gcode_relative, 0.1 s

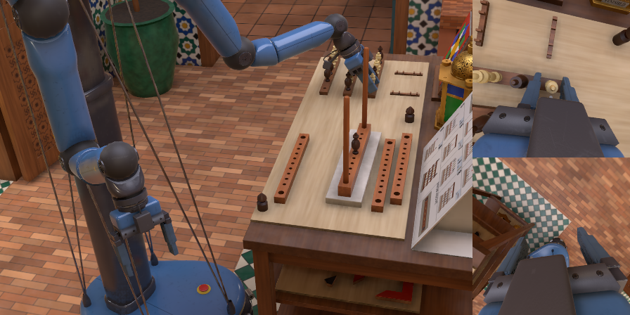R 416 -358 968, 27 -11 -96, -39 -92 0, 94. L 450 658 895, 51 15 -85, 29 -96 0, 38. Base. Camera 1208 -1061 1890, -51 66 -55, 82 56 -8

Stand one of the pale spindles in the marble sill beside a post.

T2 G91 G1 X0.0 Y0.0 Z0.0 A0.0 B0.0 C0.0 S0.2
